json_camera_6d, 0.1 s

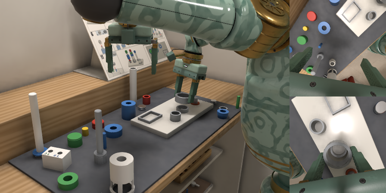R 136 -1 1064, -17 95 25, -61 -30 74, 57. L -35 -77 845, 1 92 39, 99 5 -15, 110. Base. Camera 483, 1 -93 -38
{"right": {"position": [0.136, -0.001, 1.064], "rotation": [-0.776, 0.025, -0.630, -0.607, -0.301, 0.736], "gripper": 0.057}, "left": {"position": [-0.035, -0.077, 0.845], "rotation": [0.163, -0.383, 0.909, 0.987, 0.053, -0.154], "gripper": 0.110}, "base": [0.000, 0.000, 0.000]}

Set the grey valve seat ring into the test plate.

{"right": {"position": [0.136, 0.002, 1.067], "rotation": [-0.777, 0.024, -0.629, -0.605, -0.302, 0.737], "gripper": 0.047}, "left": {"position": [-0.035, -0.077, 0.845], "rotation": [0.163, -0.383, 0.909, 0.987, 0.053, -0.154], "gripper": 0.110}, "base": [0.000, 0.000, 0.000]}
